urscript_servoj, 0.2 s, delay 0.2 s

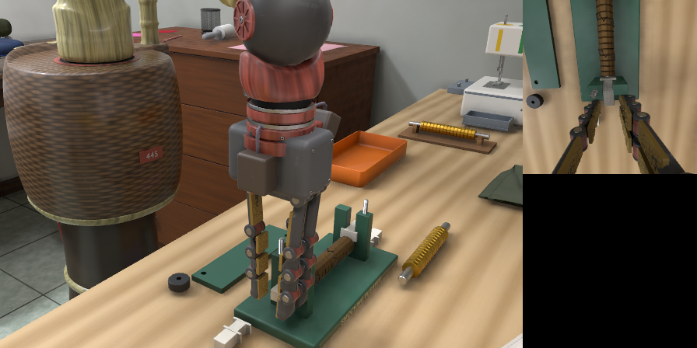R joints 20 55 17 52 0 57 65, 766 -262 64, -1 0 -100, 100 9 -1, 30. Torso joints 250. Camera 1055 -620 383, -61 70 -38, 75 66 1
servoj([0.3433, 0.9608, 0.2927, 0.8992, 0.0018, 0.9923, 1.1382])
rq_move(197)
set_torso([0.250])

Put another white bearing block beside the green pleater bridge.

servoj([0.3438, 0.9632, 0.2918, 0.8974, 0.0026, 0.9949, 1.1375])
rq_move(238)
